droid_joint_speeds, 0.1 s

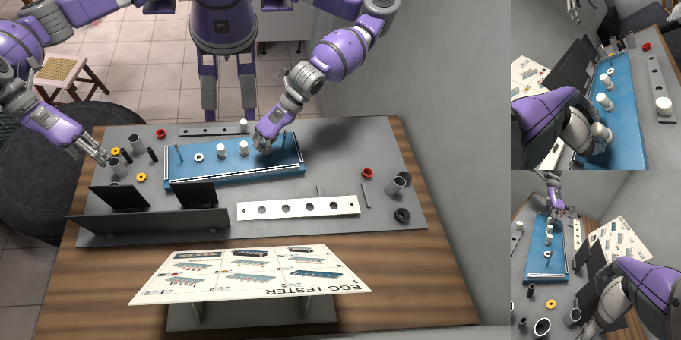R joints 113 55 -66 67 106 -82 -46, 592 -317 234, 0 0 -100, 53 85 0, 96, tips 15 -12 123, 23 106 124, 6 106 125, -10 40 66. L joints 116 57 -98 111 87 -45 -2, 498 131 101, -1 0 -100, -56 83 1, 29, tips 15 -25 124, 23 -69 125, 6 -69 125, -10 -41 63. Torso joints 410. Base. Camera 989 58 797, -49 4 -87, 6 100 1

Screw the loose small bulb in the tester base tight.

[-0.03, 0.00, -0.01, 0.00, 0.00, 0.02, -0.01, 0.00, 0.000, 0.000, 0.000, 0.000, 0.000, 0.000, 0.000, 0.000, 0.000, 0.000, 0.000, 0.000, -0.46, -0.06, 0.47, 0.49, -1.67, -0.84, 2.63, 0.69, 0.001, 0.013, 0.008, 0.000, 0.000, 0.000, 0.000, 0.000, 0.000, 0.000, 0.005, 0.010, 0.009, 0.000, 0.000, 0.00]
